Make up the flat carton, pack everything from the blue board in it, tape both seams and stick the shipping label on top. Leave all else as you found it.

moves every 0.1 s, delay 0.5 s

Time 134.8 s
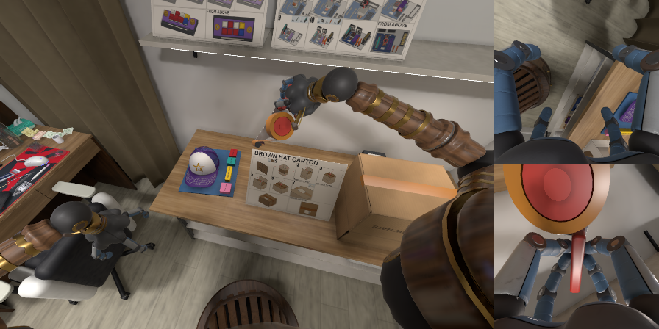C552 R542606415473563573463423552022t500479675i521506676m505520676r482495675e650591312 L385689315498598517418488556156t500588679i588500679m501412678r412500679e335597218

Rt502524483
Rt502524483
Rt502524483i474476482
Rt503524483
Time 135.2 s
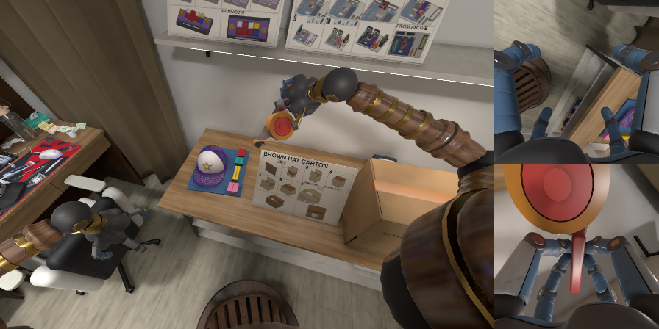C552 R542606415473563573463423552022t500479675i521506676m505520676r482495675e648591314 L385689315497598517418488556156t500588679i588500679m501412678r412500679e334597216

Rt503524484
Rt503524484
Rt503524484
R503500497498502501500t503524483
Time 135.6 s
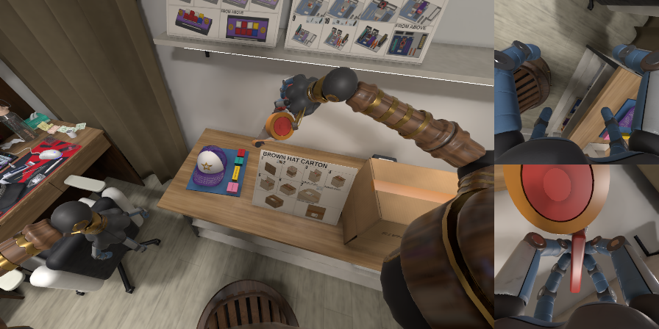C552 R542606415473563573463423552022t500479675i521506676m505520676r482495675e648591314 L385689315497598517418488556156t500588679i588500679m501412678r412500679e333597216

R510503495496507504500t503524483
R518507492494514506500t503524484
R526511490491520509500t503524484
R531515488490524511500t503524484e499516493
R534516487490527511500t503524484e499517493
R535516487491528511500t503524483e496518494
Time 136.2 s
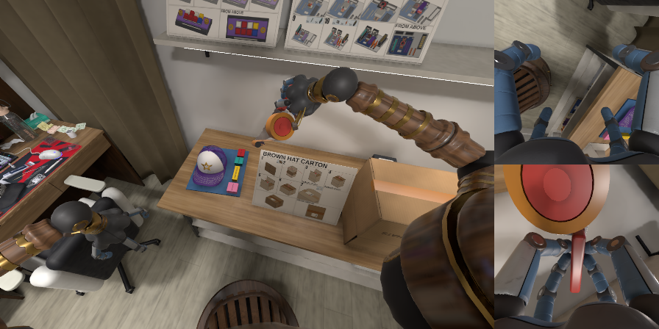C552 R543607414474563573465424554022t500479675i521506676m505520676r482495675e648591314 L385689315497598517418488556156t500588679i588500679m501412678r412500679e333597216

R534516487492529510500t503524483e496519494
R534517487493530510500t503524484i474476481e495520494
R535519488494530510500t503524484e495521493
R534524494495528509500t503524484e494522493
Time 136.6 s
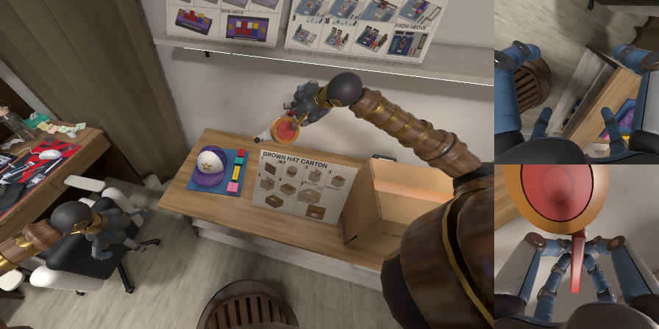C552 R555613410488569571496428569022t500479675i521506676m505520676r482495675e648598310 L385688315497598517418488556156t500588679i588500679m501412678r412500679e333597216

R531533505494523507500t503524484e492522495
R526541516493516505500t503524484e491519498
R519545525493508504500t503524484e490514502
R514545529493502503500t503524484e490510505
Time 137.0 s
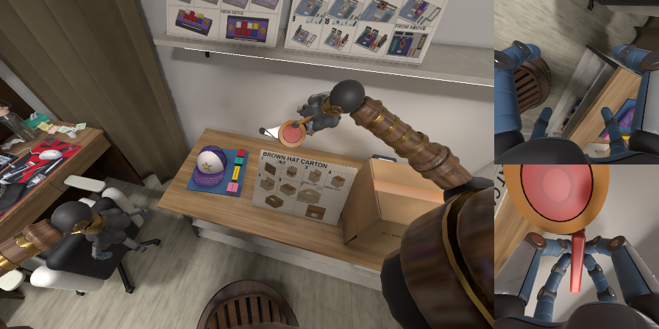C552 R570621404506576565538438569022t500479675i521506676m505520676r482495675e647607306 L385689315497598517418488556156t500588679i588500679m501412678r412500679e333597216

R512544530493500503500t503524484e490508508
R512544529492500503500t503524484e489506511
R511546527490500504500t503524484e486505515
R509548525488499505500t503524484e484502519
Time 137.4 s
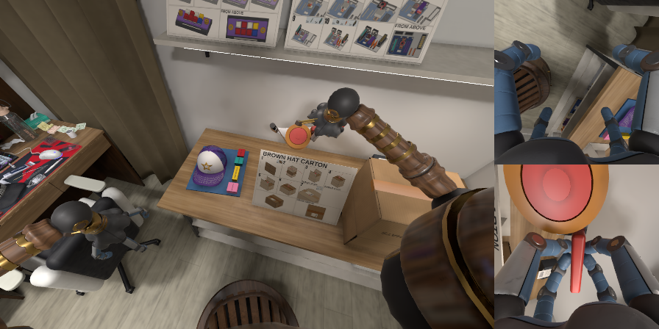C552 R583638408517582555562448559022t500479676i521506676m505520676r482495675e643616303 L385688315497598517418488556156t500588679i588500679m501412678r412500679e333597216

R507550522486499505500t503524484e481500524
R506549519484500505500t503524484e477498528
R504546516484500506500t503523484e474496530
R504543515485500506500t503523484e471494531
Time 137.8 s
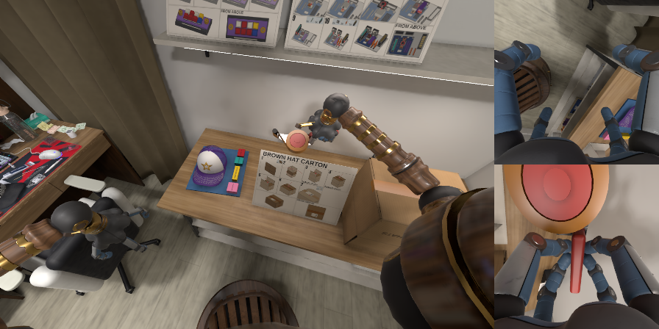C552 R589659421514589543565458564022t500479676i521506676m505520676r482495675e639620307 L385688315497598517418488556156t500588679i588500679m501412678r412500679e333597216

R504542512487500505500t503523484i473476481e469496529
R503541510489500504500t503523484r523523484e467497527
R502538507493499504500t503523484e470500522
R500533503497499502500t503523484e477504512
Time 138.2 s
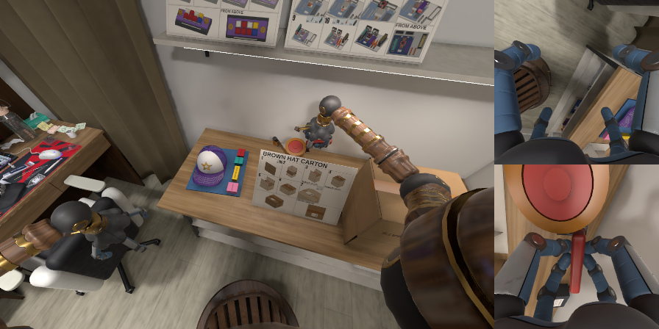C552 R592682430508597521567479571022t500479676i521506676m505520676r482495675e630619318 L385688315497598517418488556156t500588679i588500679m501412678r412500679e333597216

R500526500500500501500t503523484e484506505
R500518499t503523484e489505503
R501513499t503523484e491504503
R500511499t503523484e492503503
